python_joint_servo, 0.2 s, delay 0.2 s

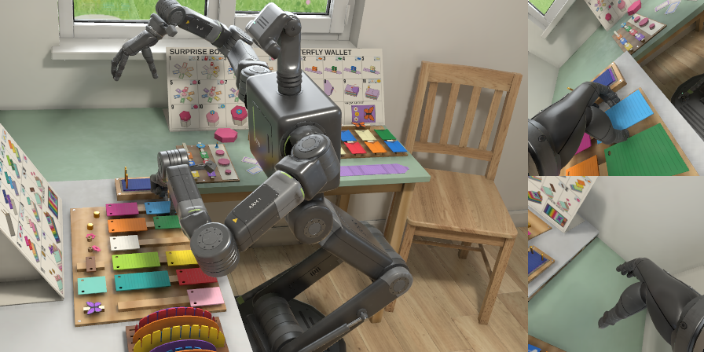R joints 100 99 -59 122 -88 84 -155, 368 -429 255, 0 0 -100, 100 0 0, 96, tips 15 -12 123, 21 106 124, 4 106 125, -13 107 122, -28 104 102. L joints 70 24 -76 117 71 -66 -7, 333 -65 18, 0 -1 -100, 7 100 -1, 56, tips 15 -9 125, 24 -81 126, 6 -80 125, -10 -40 66, -21 -39 60. Torso joints 193. Base. Camera 711 1493 1060, -33 -80 -50, -94 33 10
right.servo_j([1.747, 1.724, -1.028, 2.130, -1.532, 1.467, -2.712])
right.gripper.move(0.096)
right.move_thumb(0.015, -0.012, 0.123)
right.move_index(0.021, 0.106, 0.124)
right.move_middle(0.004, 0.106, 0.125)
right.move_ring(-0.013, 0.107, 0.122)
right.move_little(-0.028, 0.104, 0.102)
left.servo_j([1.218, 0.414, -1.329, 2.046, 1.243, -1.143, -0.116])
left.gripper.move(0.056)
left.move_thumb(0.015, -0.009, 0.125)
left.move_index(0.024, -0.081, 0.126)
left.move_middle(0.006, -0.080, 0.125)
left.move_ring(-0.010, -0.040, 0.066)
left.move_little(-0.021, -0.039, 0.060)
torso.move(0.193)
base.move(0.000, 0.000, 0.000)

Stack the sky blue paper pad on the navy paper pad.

left.gripper.move(0.037)
left.move_thumb(0.018, -0.048, 0.116)
left.move_index(0.022, -0.059, 0.122)
left.move_middle(0.006, -0.062, 0.121)
left.move_ring(-0.010, -0.040, 0.061)
left.move_little(-0.020, -0.039, 0.055)
